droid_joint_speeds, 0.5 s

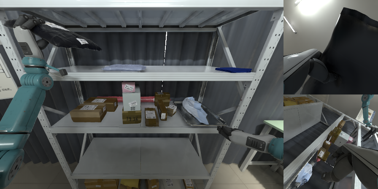R joints 14 23 36 125 67 -77 -105, 486 -398 112, 93 -25 -26, 26 97 0, 32, tips 15 14 125, 15 79 125, 7 43 74. L joints 70 32 -11 74 32 31 7, 584 389 537, 76 -7 65, 64 -6 -76, 16, tips 14 -28 126, 21 -58 126, 4 -60 126. Torso joints 379. Base. Head 0 22. Camera 139 0 423, 93 0 -37, 0 -100 0

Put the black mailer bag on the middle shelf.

[0.00, 0.00, 0.00, 0.00, 0.00, 0.00, 0.00, 0.67, 0.000, 0.000, 0.000, 0.000, 0.000, 0.000, 0.000, 0.000, 0.000, -0.52, 0.12, 0.19, 0.49, 0.10, -0.61, -0.06, 0.99, 0.000, 0.000, 0.000, 0.001, -0.002, 0.000, 0.000, 0.000, 0.000, 0.000, 0.000, 0.000, 0.000, 0.00, 0.00]
